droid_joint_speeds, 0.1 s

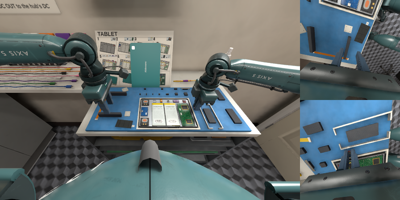R joints 94 54 -95 114 -89 88 -29, 419 -220 27, 0 -1 -100, -100 3 0, 9. L joints 116 47 -107 123 -73 83 -17, 365 162 92, 0 0 -100, -100 -1 0, 39. Torso joints 260. Base. Head 0 46. Camera 110 0 389, 70 0 -72, 0 -100 0

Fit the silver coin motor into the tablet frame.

[0.11, 0.00, 0.09, 0.00, 0.13, 0.14, 0.00, 1.00, 0.00, 0.00, 0.00, 0.01, 0.00, 0.00, 0.00, 0.65, 0.000, 0.000, 0.000, 0.00, 0.00, 0.00]
